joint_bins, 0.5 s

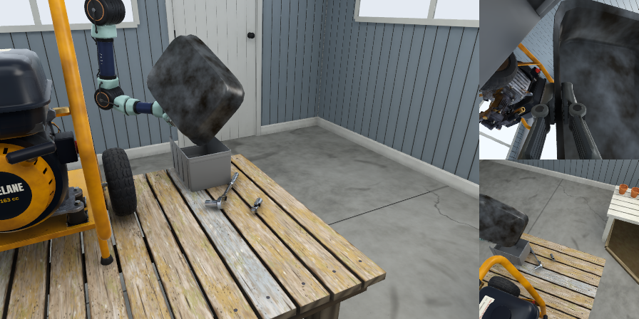R joints -45 -14 105 -97 -56 130, 405 135 193, 98 -19 11, 9 80 59, 6. Torso joints 312. Base. Camera 1551 -154 563, -83 39 -41, 43 90 -1

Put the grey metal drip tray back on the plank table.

137 126 153 181 133 112 0 128 128 128 128
